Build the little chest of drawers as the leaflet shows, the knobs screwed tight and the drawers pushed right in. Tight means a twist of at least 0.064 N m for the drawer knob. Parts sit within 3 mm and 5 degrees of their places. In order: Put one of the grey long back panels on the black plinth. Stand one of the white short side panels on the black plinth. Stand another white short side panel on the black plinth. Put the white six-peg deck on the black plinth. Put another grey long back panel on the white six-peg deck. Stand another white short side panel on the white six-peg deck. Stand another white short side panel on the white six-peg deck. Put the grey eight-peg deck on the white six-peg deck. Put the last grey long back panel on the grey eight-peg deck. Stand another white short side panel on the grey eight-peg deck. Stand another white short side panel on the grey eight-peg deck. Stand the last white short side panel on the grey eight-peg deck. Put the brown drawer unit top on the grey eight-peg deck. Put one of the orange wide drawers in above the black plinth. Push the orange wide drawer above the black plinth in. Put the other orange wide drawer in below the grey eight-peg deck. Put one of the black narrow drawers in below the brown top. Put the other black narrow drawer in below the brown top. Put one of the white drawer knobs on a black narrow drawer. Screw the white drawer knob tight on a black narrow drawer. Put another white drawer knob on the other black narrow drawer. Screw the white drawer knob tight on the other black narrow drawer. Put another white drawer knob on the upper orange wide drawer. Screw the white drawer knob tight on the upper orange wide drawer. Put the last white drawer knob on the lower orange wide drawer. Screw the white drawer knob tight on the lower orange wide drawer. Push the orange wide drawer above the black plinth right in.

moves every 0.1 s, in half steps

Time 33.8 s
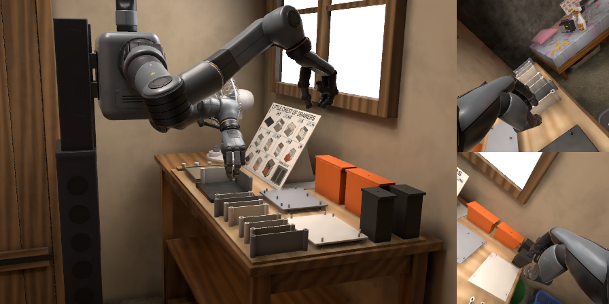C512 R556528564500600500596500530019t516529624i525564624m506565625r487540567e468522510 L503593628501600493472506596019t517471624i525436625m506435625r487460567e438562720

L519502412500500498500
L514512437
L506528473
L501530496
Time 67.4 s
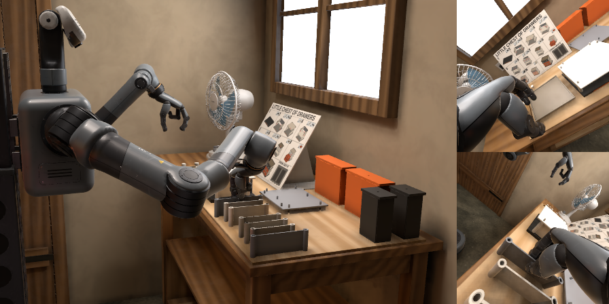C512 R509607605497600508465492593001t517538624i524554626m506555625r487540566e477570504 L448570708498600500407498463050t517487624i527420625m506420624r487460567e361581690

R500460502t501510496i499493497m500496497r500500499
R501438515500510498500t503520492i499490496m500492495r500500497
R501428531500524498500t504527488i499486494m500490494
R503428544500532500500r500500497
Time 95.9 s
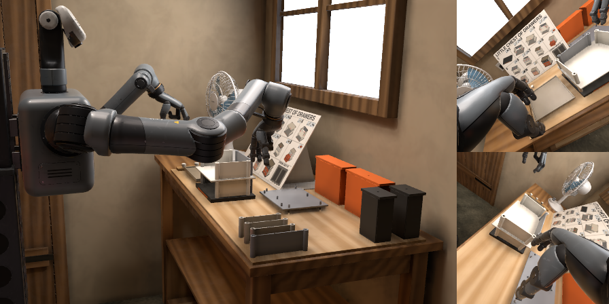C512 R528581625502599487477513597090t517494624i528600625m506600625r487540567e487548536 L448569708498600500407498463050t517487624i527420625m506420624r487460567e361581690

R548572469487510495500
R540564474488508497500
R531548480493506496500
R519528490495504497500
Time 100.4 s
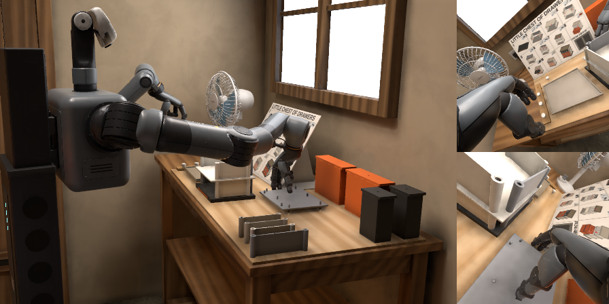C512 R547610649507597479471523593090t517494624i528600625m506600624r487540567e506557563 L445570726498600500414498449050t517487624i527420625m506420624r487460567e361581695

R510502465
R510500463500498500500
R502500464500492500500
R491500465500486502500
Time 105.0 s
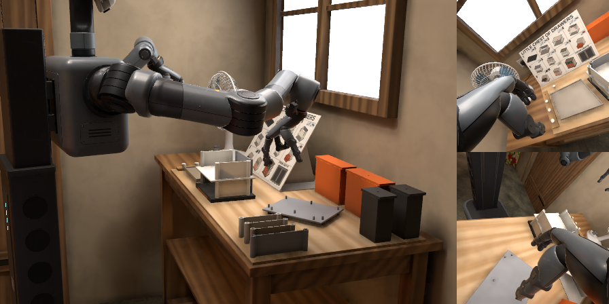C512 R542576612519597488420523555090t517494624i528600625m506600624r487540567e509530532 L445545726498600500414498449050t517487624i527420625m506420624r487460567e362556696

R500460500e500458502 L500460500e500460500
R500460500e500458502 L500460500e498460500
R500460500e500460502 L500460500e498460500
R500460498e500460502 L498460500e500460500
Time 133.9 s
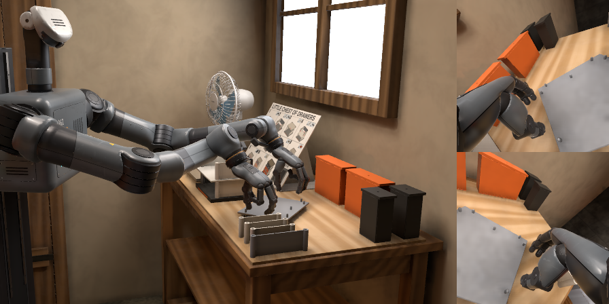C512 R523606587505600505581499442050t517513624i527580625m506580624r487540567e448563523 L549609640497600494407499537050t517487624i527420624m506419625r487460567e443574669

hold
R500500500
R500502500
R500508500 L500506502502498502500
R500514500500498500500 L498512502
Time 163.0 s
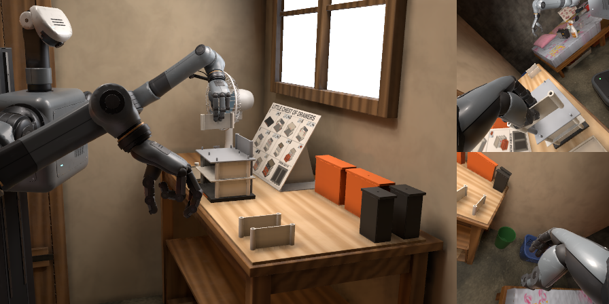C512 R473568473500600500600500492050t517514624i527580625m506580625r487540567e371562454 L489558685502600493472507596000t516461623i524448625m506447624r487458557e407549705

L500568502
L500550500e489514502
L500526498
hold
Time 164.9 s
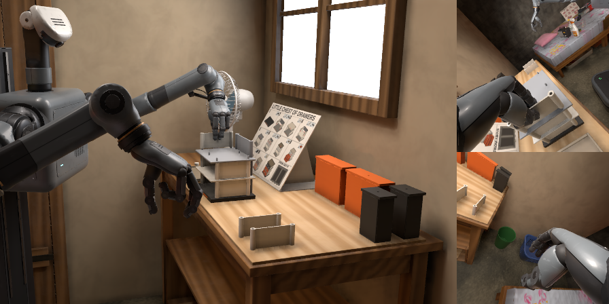C512 R473568473500600500600500492050t517514624i527580625m506580625r487540567e371562454 L489574685499600490470509595000t517461623i524448625m506447624r486457556e403556705

hold
hold
Lt503482493i499512495m500507497
Lt501494498i500504498m500502499
Lt500501500i500499500m500499500
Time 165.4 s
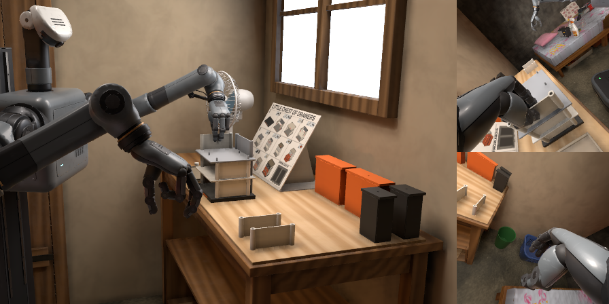C512 R473568473500600500600500492050t517514624i527580625m506580625r487540567e371562454 L489574685499600490470509595000t517462623i524447625m506447624r486457556e403556705

Lt500501500i500499500m500499500
Lt500501500i500498500m500498500
Lt500502500i500498500m500498500
Lt500505500i501493500m500494500r500501502
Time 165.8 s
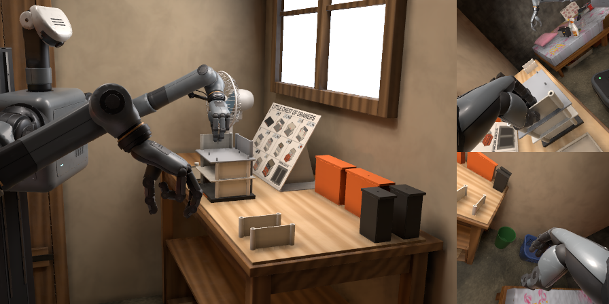C512 R473568473500600500600500492050t517514624i527580625m506580625r487540567e371562454 L489574685499600490470509595004t516465623i524444625m506444624r486457556e403556705

Lt500509500i501490500m500491500r500501505
Lt500506500r500501505
Lr500501505
Lr500501505
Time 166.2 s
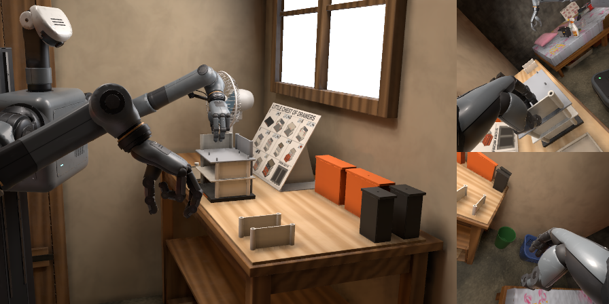C512 R473568473500600500600500492050t517514624i527580625m506580625r487540567e371562454 L489574685499600490470509595019t516471623i525435625m506436624r487459562e403556705

Lr500501504
Lr500501503
hold
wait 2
L500494500
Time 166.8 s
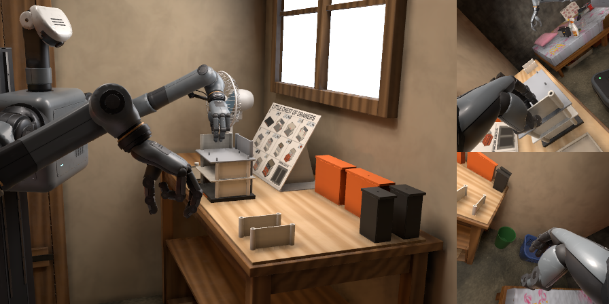C512 R473568473500600500600500492050t517514624i527580625m506580625r487540567e371562454 L489574685499600490470509595020t516472623i525435625m506436624r487460567e403556705

L500472500
L501450494
L507446467
L516452438
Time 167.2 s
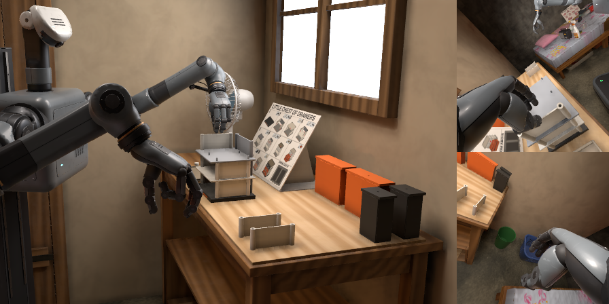C512 R473568473500600500600500492050t517514624i527580625m506580625r487540567e371562454 L490566682500600490470509595020t516472623i525435625m506436624r487460567e405553705

L525462415e530486492
L527470404e535490489
L529478398500500498500e540492486
L529482396
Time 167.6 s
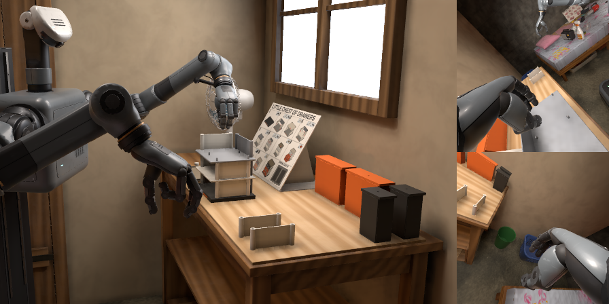C512 R473568473500600500600500492050t517514624i527580625m506580625r487540567e371562454 L496559662500600491470508595020t516472623i525435625m506436624r487460567e413550702

L527488395
L529492394500502498500
L529496394
L529498394
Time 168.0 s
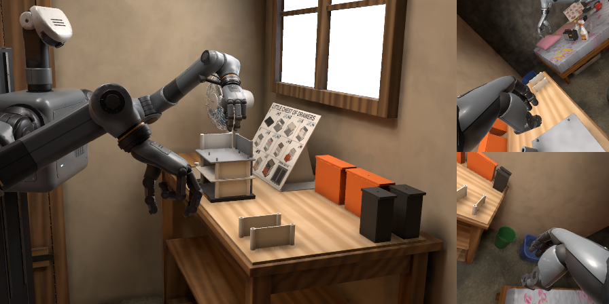C512 R473568473500600500600500492050t517514624i527580625m506580625r487540567e371562454 L502557640500600492471507595020t516472623i525435625m506436624r487460567e426551696

L528500391
L527502393
L530502392500500498500
L529504394
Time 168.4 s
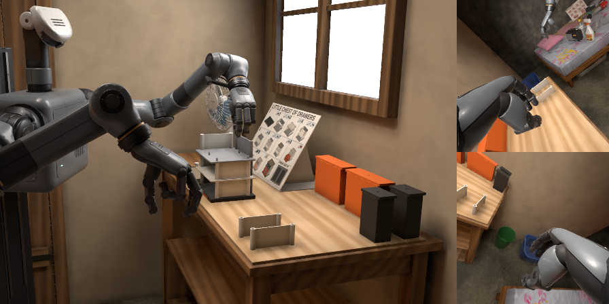C512 R473568473500600500600500492050t517514624i527580625m506580625r487540567e371562454 L509557616500600493470507595020t516472623i525435625m506436624r487460567e439552685

L529514396
L529526398498500498500
L525542403e536508447
L524558409500502498500
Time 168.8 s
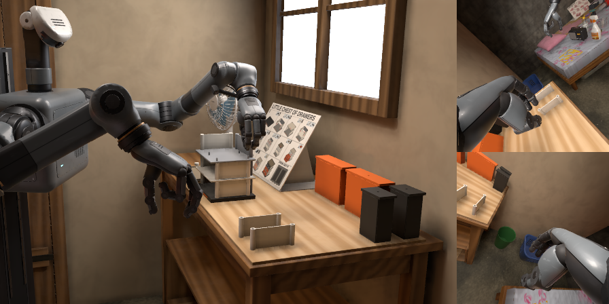C512 R473568473500600500600500492050t517514624i527580625m506580625r487540567e371562454 L515563594500600493471507595020t516472623i525435625m506436624r487460567e449553672

L522572419
L521580425
L519584431
L519584432
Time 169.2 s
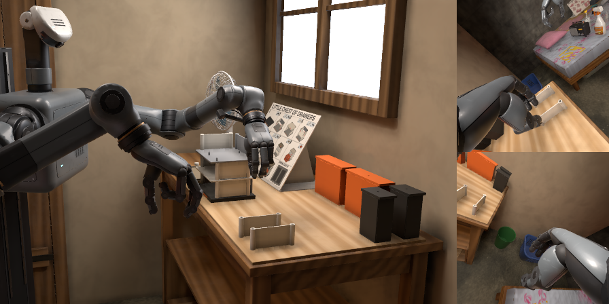C512 R473568473500600500600500492050t517514624i527580625m506580625r487540567e371562454 L519579578500600493472507596020t516472623i525435625m506436624r487460567e453559662

L518582436
L514574446
L508564465500500498500
L503550486
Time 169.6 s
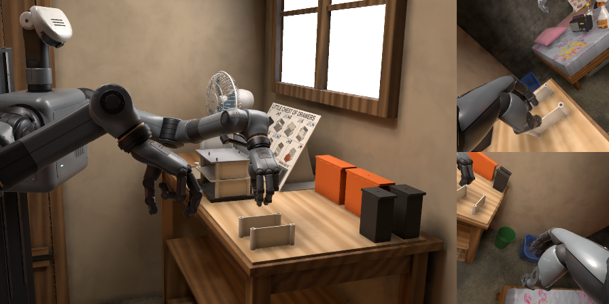C512 R473568472500600500600500492050t517514624i527580625m506580625r487540567e371562454 L522596566501600494472506596020t516472623i525435625m506436624r487460567e454564653

L500528498
hold
hold
hold
L500514502500500498500
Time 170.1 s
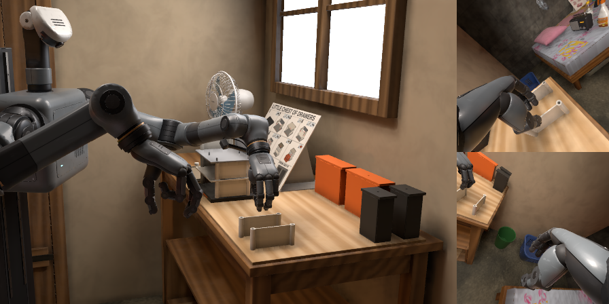C512 R473568473500600500600500492050t517514624i527580625m506580625r487540567e371562454 L522598566501600494472507596020t516472623i525435625m506436624r487460567e454566652

L500528502
L500536500
L500538500498500500500
L500536500
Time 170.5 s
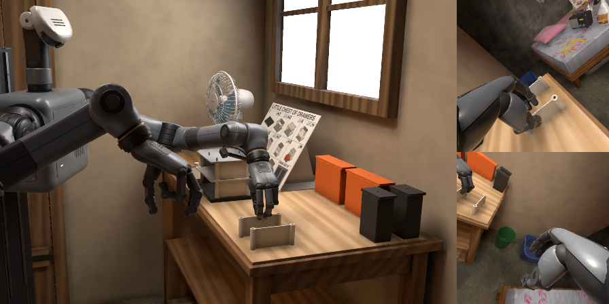C512 R473568473500600500600500492050t517514624i527580625m506580625r487540567e371562454 L522605566502600493472507596020t516472623i525435625m506436624r487460567e452569652

L500532500
L500520500
hold
hold
Lt500498500i500505499m500502500
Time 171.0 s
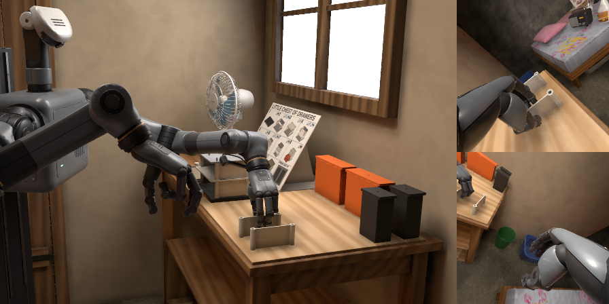C512 R473568473500600500600500492050t517514624i527580625m506580625r487540567e371562454 L522610566502600493472507596020t516472623i525435625m506436624r487460567e452571652

Lt500495500i499507499m500504500
hold
Lt500496500i500504500m500504500
Lt500496500i500504500m500504500
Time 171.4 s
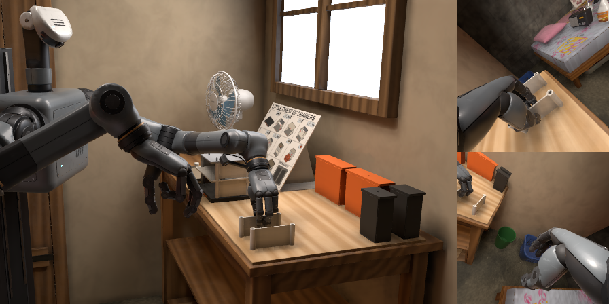C512 R473568473500600500600500492050t517514624i527580625m506580625r487540567e371562454 L522610566502600493472507596009t516467623i525442624m506440624r487460567e452571652

Lt500496500i500504500m500504500
Lt500496500i500505500m500504500
Lt500496500i500504500m500504500
Lt500501500i500500499m500504500
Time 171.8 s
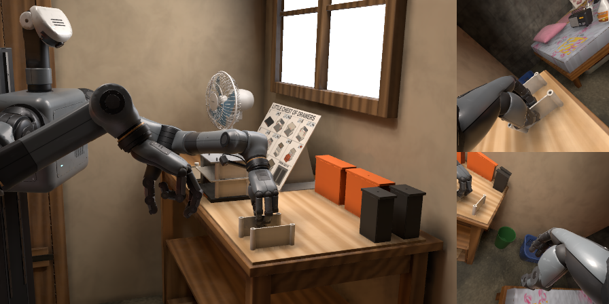C512 R473568473500600500600500492050t517514624i527580625m506580625r487540567e371562454 L522610566502600493472507596001t516463624i524446625m506445624r487460567e452571652

Lt501495499i500503499m500501500
Lt502485495i499508497m500504497r500499498
Lt503476490i499512495m500508494r500500497
L500496500t503476489i499513494m500510494r500500497
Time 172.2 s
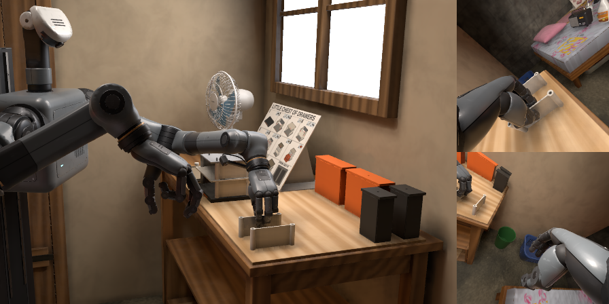C512 R473568473500600500600500492050t517514624i527580625m506580625r487540567e371562454 L522610566502600493472507596000t516461623i524447624m506446624r487459565e452571652

L500474500i499514494r500500497
L500446500r500500497
L498422502m500510495r500500497e513464507
L498406500r500500497
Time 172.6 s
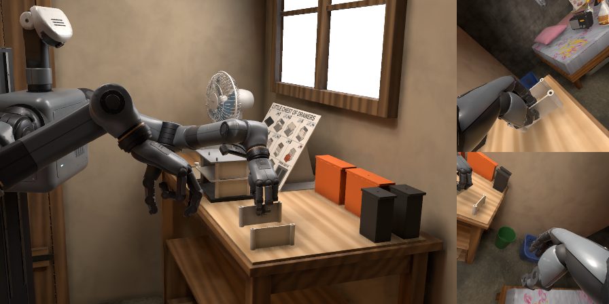C512 R473568473500600500600500492050t517514624i527580625m506580625r487540567e371562454 L522602566502600493472507596000t516460623i524447624m506446623r487460561e453567653

L500398500
L500396500r500499497
L500392500
L500394502
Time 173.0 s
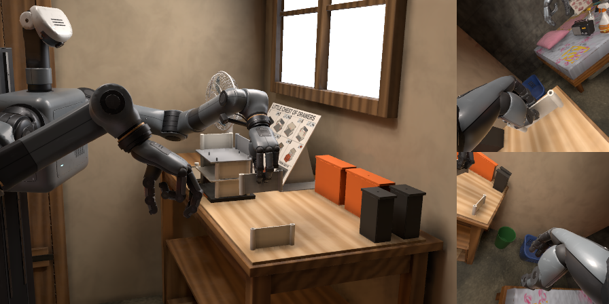C512 R473568473500600500600500492050t517514624i527580625m506580625r487540567e371562454 L523577566502600493472508596000t516460623i524447624m506446623r487459557e457557652

L498396508r500499499
L496398520
L488414545
L482436572502500502500e490472545
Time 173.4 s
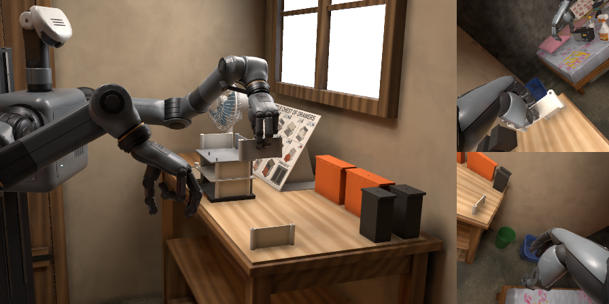C512 R473568472500600500600500492050t517514624i527580625m506580625r487540567e371562454 L521555571502600493472508596000t516460623i524447624m506446623r487458557e458547653

L478462591e480486565
L474482601
L473498603
L473502603
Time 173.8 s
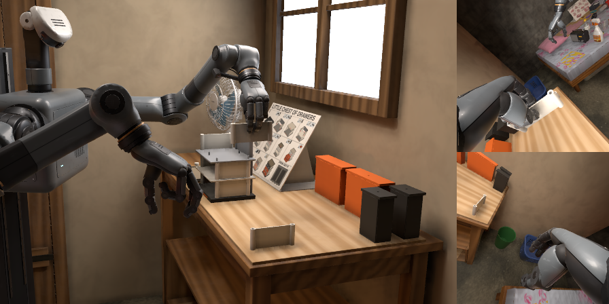C512 R473568473500600500600500492050t517514624i527580625m506580625r487540567e371562454 L516550592502600493472507596000t516460623i524447624m506446623r487458557e452547668

L473502605
L473502605
L473502605
L473502603
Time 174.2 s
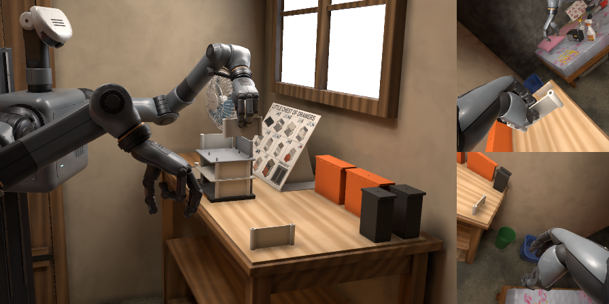C512 R473568473500600500600500492050t517514624i527580625m506580625r487540567e371562454 L510550614502600493472507596000t516460623i524447624m506446623r487458557e442549682

L473502603
L473502603
L473502605
L473502605e442494542
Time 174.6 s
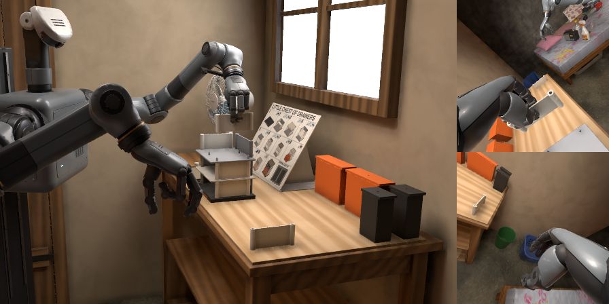C512 R473568473500600500600500492050t517514624i527580625m506580625r487540567e371562454 L505550634502600493472507596000t516460623i524447624m506446623r487458557e431550693

L473502603e445490537
L473506603e448492532
L476526593e449500528
L481548576
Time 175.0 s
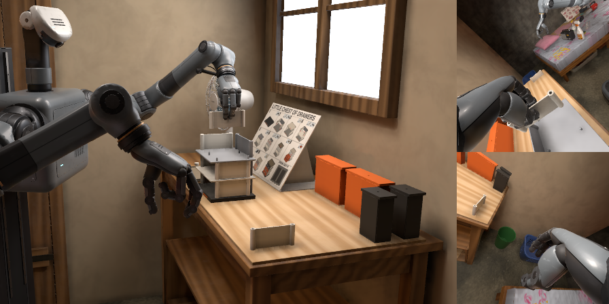C512 R473568473500600500600500492050t517514624i527580625m506580625r487540567e371562454 L499550656502600493472507596000t516460623i524447624m506446623r487458557e419548700

L490568545
L497578516
L500570502
L500550500500500500500
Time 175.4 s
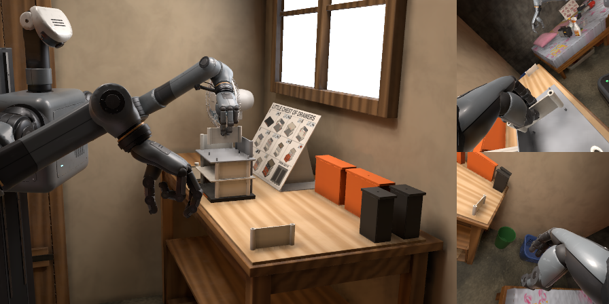C512 R473568473500600500600500492050t517514624i527580625m506580625r487540567e371562454 L497565664501600494472507596000t516460623i524447624m506446623r487458557e412554702

L500524500
hold
hold
L498502500498498502500
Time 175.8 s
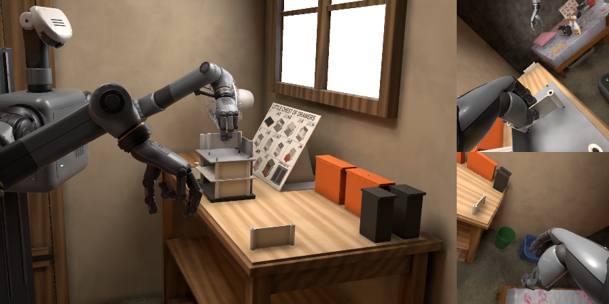C512 R473568473500600500600500492050t517514624i527580625m506580625r487540567e371562454 L497570664501600493472507596000t516460623i524447624m506446623r487458557e412555702

L498504502497496505500
L498510502497496503500
L500516500
L500520500
